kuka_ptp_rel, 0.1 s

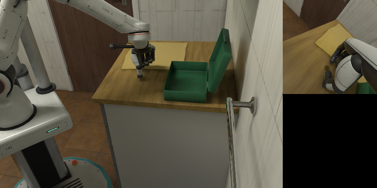R joints -75 27 102 -116 -57 89, 76 575 7, 1 1 -100, -85 53 -1, 16, tips 24 40 155, 24 92 157, 9 62 106, -14 57 94, -30 55 85. Torso joints 514. Camera 995 73 620, -72 39 -57, 53 85 -9

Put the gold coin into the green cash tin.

PTP_REL {A1 -0.01, A2 0.13, A3 0.14, A4 0.11, A5 0.22, A6 -0.33}
GRIP(15.6)
